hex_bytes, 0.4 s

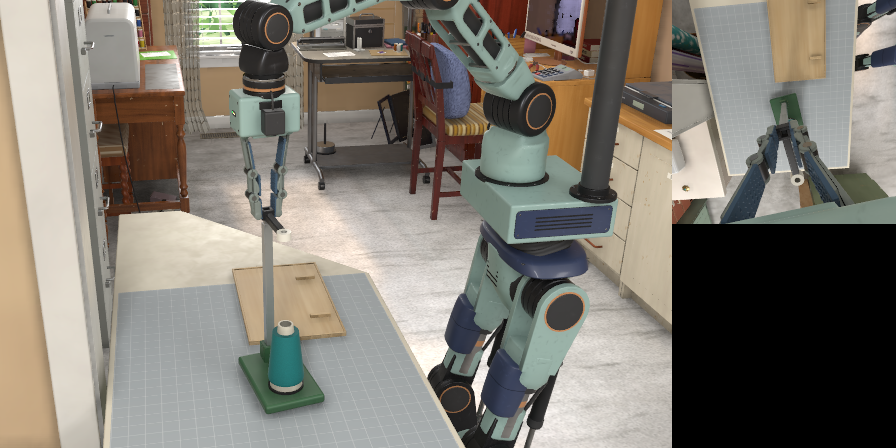R -102 489 1216, 0 100 1, 92 0 39, 19. Base. Camera 791, 1 39 92, 100 -2 0

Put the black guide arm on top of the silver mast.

83F8028528027E4801EEF800800800
